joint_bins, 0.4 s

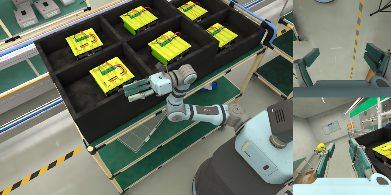R joints 100 30 96 21 -104 -160, 472 -403 1379, 98 -18 3, -16 -93 -33, 44. L joints 62 0 39 0 -101 0, 552 212 741, 0 0 -100, 0 100 0, 120. Torso joints 198. Camera 645 41 2032, -27 -50 -82, -84 54 -6

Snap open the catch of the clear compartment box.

126 129 130 129 128 129 94 128 128 126 128 130 128 255 126
